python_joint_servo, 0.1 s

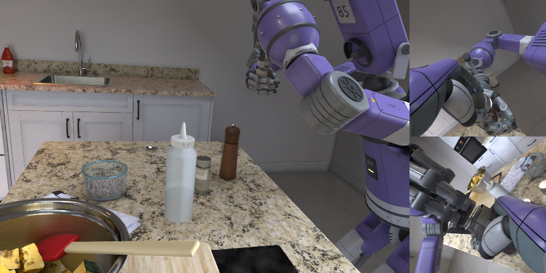R joints 0 111 38 129 -5 31 -151, 365 -58 1231, -43 89 -14, 88 37 -29, 0, tips 16 39 120, 19 50 121, 5 45 120, -11 47 120. L joints 125 19 -51 86 125 -80 -18, 390 -79 1294, -17 -32 -93, 17 92 -35, 32, tips 15 -24 124, 24 -69 125, 6 -72 125, -10 -41 61. Torso joints 421. Camera 697 848 1353, -15 -94 -30, -99 13 8
right.servo_j([-0.004, 1.938, 0.668, 2.254, -0.090, 0.537, -2.641])
right.gripper.move(0.000)
right.move_thumb(0.016, 0.039, 0.120)
right.move_index(0.019, 0.050, 0.121)
right.move_middle(0.005, 0.045, 0.120)
right.move_ring(-0.011, 0.047, 0.120)
left.servo_j([2.178, 0.325, -0.892, 1.504, 2.181, -1.399, -0.310])
left.gripper.move(0.032)
left.move_thumb(0.015, -0.024, 0.124)
left.move_index(0.024, -0.069, 0.125)
left.move_middle(0.006, -0.072, 0.125)
left.move_ring(-0.010, -0.041, 0.061)
torso.move(0.421)

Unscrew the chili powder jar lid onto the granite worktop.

right.servo_j([-0.006, 1.936, 0.663, 2.256, -0.095, 0.532, -2.644])
right.move_thumb(0.020, 0.071, 0.104)
right.move_index(0.020, 0.035, 0.114)
right.move_middle(0.005, 0.042, 0.119)
right.move_ring(-0.011, 0.044, 0.118)
left.servo_j([2.270, 0.450, -1.006, 1.688, 2.030, -1.241, 0.199])
left.gripper.move(0.017)
left.move_thumb(0.020, -0.065, 0.106)
left.move_index(0.021, -0.046, 0.117)
left.move_middle(0.005, -0.050, 0.117)
left.move_ring(-0.010, -0.041, 0.058)
torso.move(0.423)
